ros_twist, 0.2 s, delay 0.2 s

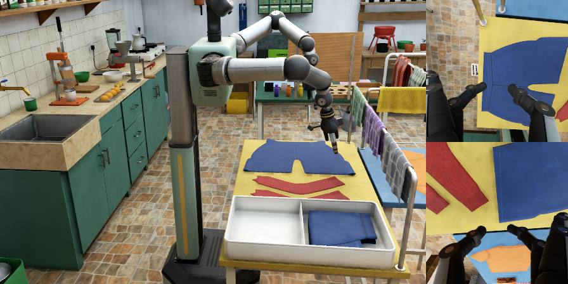R 600 -102 138, 27 -1 -96, 1 100 -1, 37, tips 0 -29 145, 23 99 132, 0 26 146, -23 100 132. L 534 228 239, 15 0 -99, 0 -100 0, 38, tips 0 29 145, 23 -101 131, 0 -27 147, -23 -101 131. Base. Camera 342 -1854 869, -15 91 -37, 99 15 -4

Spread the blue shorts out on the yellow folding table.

right_twist: {linear: {x: 0.050, y: 0.027, z: -0.048}, angular: {x: 0.00, y: 0.00, z: 0.00}}
right_gripper: {position: 0.037}
right_thumb: {thumb_x: 0.000, thumb_y: 0.000, thumb_z: 0.000}
right_index: {index_x: 0.000, index_y: -0.005, index_z: 0.005}
right_middle: {middle_x: 0.000, middle_y: 0.000, middle_z: 0.000}
right_ring: {ring_x: 0.000, ring_y: 0.000, ring_z: 0.000}
left_twist: {linear: {x: 0.034, y: 0.036, z: -0.131}, angular: {x: 0.00, y: -0.01, z: 0.00}}
left_gripper: {position: 0.037}
left_thumb: {thumb_x: 0.000, thumb_y: 0.000, thumb_z: 0.000}
left_index: {index_x: 0.000, index_y: 0.000, index_z: 0.000}
left_middle: {middle_x: 0.000, middle_y: 0.000, middle_z: 0.000}
left_ring: {ring_x: 0.000, ring_y: 0.000, ring_z: 0.000}
cmd_vel: {linear: {x: 0.000, y: 0.000}, angular: {z: 0.00}}
